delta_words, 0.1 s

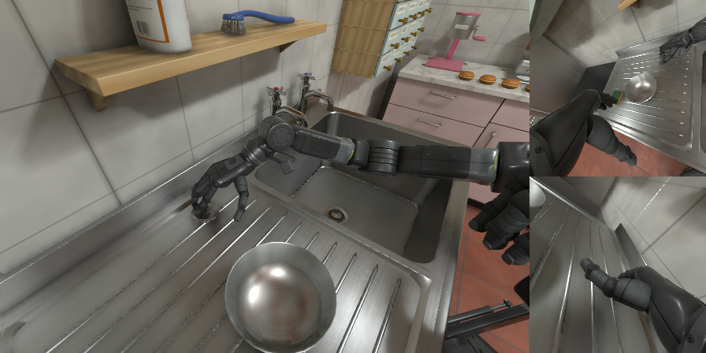R -99 441 409, -24 96 -12, -86 -27 -42, 43, tips 103 49 75, 21 106 124, 4 106 125, -13 107 122, -29 103 103. L 256 163 139, 0 100 0, 99 0 13, 96, tips 15 12 123, 21 -106 124, 4 -106 125, -13 -107 122, -28 -104 102. Camera 1347, 1 65 76, 100 -2 0

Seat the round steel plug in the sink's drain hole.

R right 18 up 2 away 25 tipaway 1 ccw 1 tipright 2 close 1t500500501i500499500r500500500l501501499 L right 0
